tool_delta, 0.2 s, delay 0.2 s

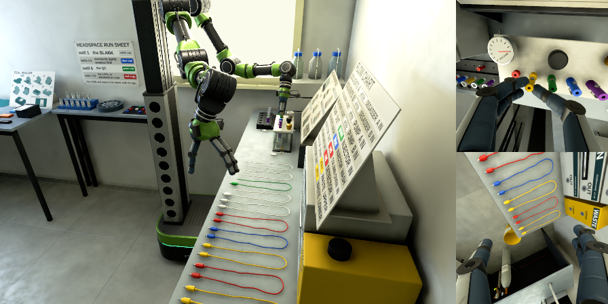R -62 434 719, 13 95 -29, 86 -26 -45, 126, tips 0 -75 146, 12 74 147, -12 74 147. L 278 584 1549, -5 98 18, -24 16 -96, 8, tips 0 8 142, 12 -13 145, -12 -20 147. Base. Camera 757, -2 47 88, 100 3 0

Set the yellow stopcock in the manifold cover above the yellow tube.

R500500500 L501501505500500500492t500494497i500509497m500500500 B500500500
